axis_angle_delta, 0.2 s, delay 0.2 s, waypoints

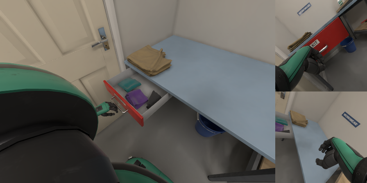R 410 -213 1112, 21 15 -97, 79 55 26, 30, tips 15 24 124, 21 69 125, 4 69 125, -13 70 122, -28 72 109. L 274 429 678, 47 -21 -86, -79 34 -52, 13, tips 15 -33 125, 21 -61 125, 4 -60 125, -12 -61 121, -28 -64 109. Base. Head 38 44. Camera 113 51 1302, 48 44 -76, 61 -79 -7

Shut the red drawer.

right position: 0.0 0.0 0.0; rotation: -0.86 -0.50 -0.09 0.2; gripper: 3.0; thumb: 0.0 0.0 0.0; index: 0.0 0.0 0.0; middle: 0.0 -0.1 0.0; ring: 0.0 0.0 0.0; little: 0.0 0.1 0.0
left position: 2.8 -0.5 0.0; rotation: 0.15 0.57 0.81 0.4; gripper: 1.4; thumb: 0.0 0.0 0.0; index: 0.0 0.0 0.0; middle: 0.0 -0.2 0.1; ring: 0.0 -0.1 0.0; little: 0.0 -0.1 0.0
base: 0.0 0.0 0.0
head: -0.1 -0.1
